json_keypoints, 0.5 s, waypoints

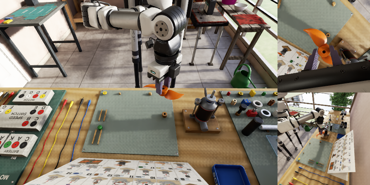R 708 11 208, 0 0 -100, -75 66 0, 33. Base. Camera 1071 -28 582, -67 -9 -74, -7 100 -6
{"arm": {"points": [708.2, 11.4, 328.0, 727.9, -6.0, 208.0, 687.9, 28.9, 208.1]}, "base": [0.0, 0.0, 0.000]}

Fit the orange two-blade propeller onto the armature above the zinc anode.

{"arm": {"points": [714.7, 144.4, 398.5, 737.5, 142.0, 278.4, 691.0, 147.9, 278.6]}}
